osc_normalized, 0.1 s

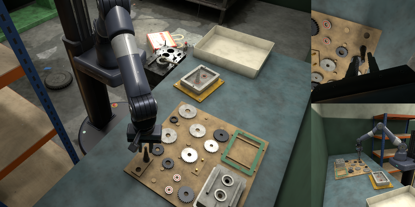R 520 -324 101, 0 1 -100, -85 -53 0, 26. Base. Camera 800 -662 811, -39 56 -73, 82 58 0

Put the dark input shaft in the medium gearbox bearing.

[0.000, 0.000, 0.000, 0.000, 0.000, 0.000, 1.00, 0.000, 0.000, 0.000]
